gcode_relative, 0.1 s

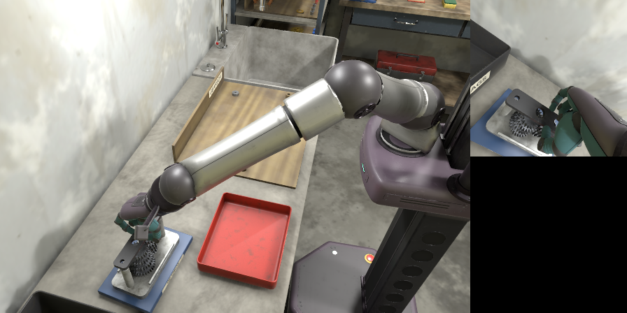R 657 362 981, 0 0 -100, 98 -18 0, 18, tips 17 24 107, 18 68 108, 7 45 62, -10 43 56, -22 42 51. Base. Camera 357 810 1697, 13 -72 -68, -98 -20 1

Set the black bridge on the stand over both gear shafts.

G91 G1 X0.0 Y0.1 Z-2.0 A0.0 B0.0 C0.0 S2.5
